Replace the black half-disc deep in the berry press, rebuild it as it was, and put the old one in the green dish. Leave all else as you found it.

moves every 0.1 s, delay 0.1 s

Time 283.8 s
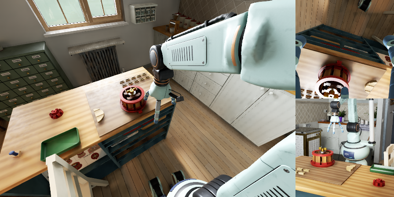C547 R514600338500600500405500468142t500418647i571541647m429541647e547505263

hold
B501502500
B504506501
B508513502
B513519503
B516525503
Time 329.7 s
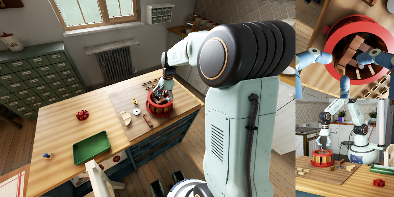C547 R528623377499600500451500587048t500468633i528516633m472516632e541520300

hold
R500500500500500500500
hold
Rt500489506
Rt500477509
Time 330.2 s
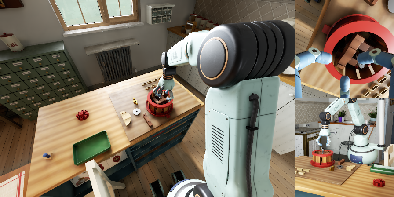C547 R528623377500600500451500587048t500468633i528516633m472516633e540520301

Rt500478508
Rt500482506
Rt500490503
Rt500494503
Rt500494502
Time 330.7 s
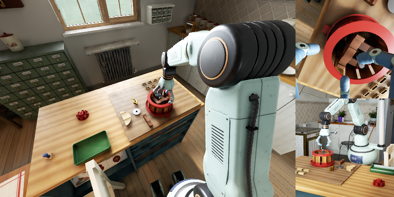C547 R528623377500600500451500587067t500440644i528516633m472516633e540520300

Rt500493502
Rt500492502
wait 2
R499509500
R499518501500499500500
R500523501t500499500
R500523500
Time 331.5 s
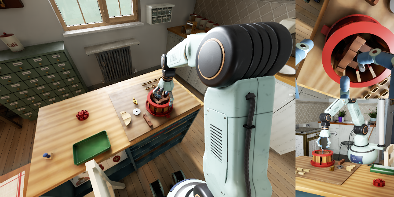C547 R528628377500600500450500587073t500431647i528516633m472516633e540522303

R500518499t500499500
R500512500t500499500
R500506500
hold
hold
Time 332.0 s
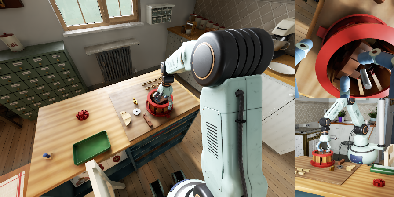C547 R528636377500600500450500587074t500429647i528516633m472516633e539524306

Ri497498502m503498502
hold
Ri497498502m503498502
Ri493496497m507496497
Ri493496496m507496496
Ri493496496m507496496
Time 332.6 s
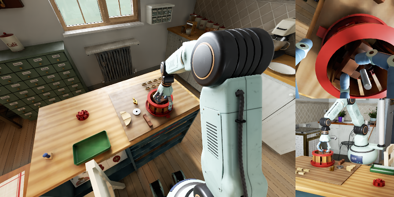C547 R528636377500600500450500587066t500429647i523513633m477513633e539523306

Ri493496496m507496496
Ri493497496m507497496
Ri493498496m507498496
Rt500502500i493499497m507499497
hold
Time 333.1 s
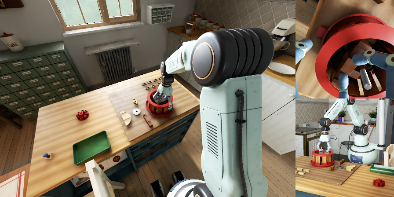C547 R528636377500600500450500587064t500430647i522510632m477510632e539523306

hold
R500493500
R500483500i495500498m505500498
R500471500
R502463502
R512463512
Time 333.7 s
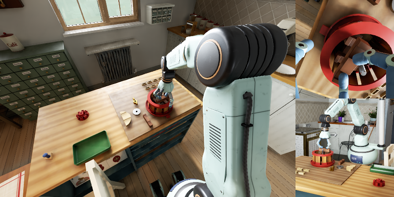C547 R528624377500600500450500587063t500431647i522510632m477510632e540520301

R522472523
R532492533
R538510540500501500500
R540519542
R540521542
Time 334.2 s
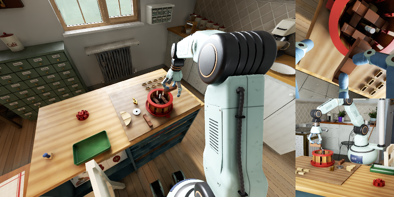C547 R546621395499600499451500587063t500431647i522510632m477510632e546529313

R539523540501501499500
R536528536
R524540525
R512551513
R504548505
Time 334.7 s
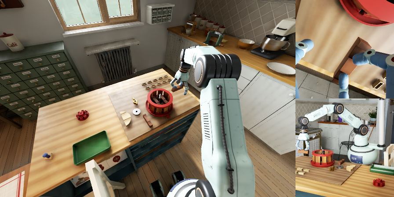C547 R561640411500600499451501587063t500431647i522510632m477510632e553548329

R501539501
R499527499
R499516499
R500508500
hold
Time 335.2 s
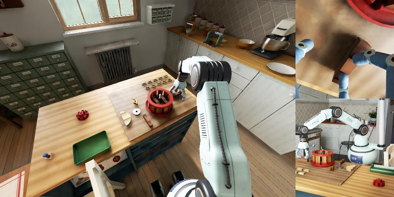C547 R561654411500600500451500587063t500431647i522510632m477510632e554554333

hold
hold
Ri502501499m498501499
Ri504503502m496503502
Ri503505502m497505502
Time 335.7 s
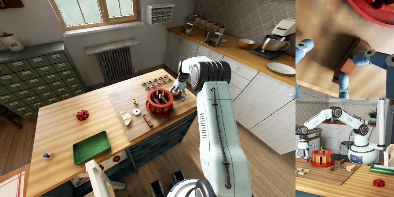C547 R561654411500600500451500587065t500431647i523511632m476511632e554553333

Ri503504502m497504502
Ri503503502m497503502
Ri501501502m499501502
Ri500500501m501500501
Ri499499501m501499501
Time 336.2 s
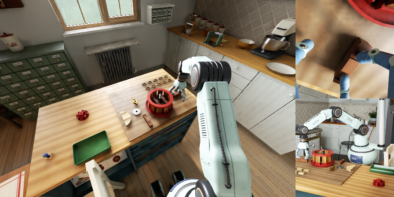C547 R561654411500600500451500587071t500431647i527515635m473515635e554553333

Rt500498500i499500501m501499501
hold
Rt500497500i500500501m500500501
Ri499500501
R500500500m501500501
R500496500t500499500i498499501
R500491500m500501501
R500486500i501500502m499501502
R500485500i503501502
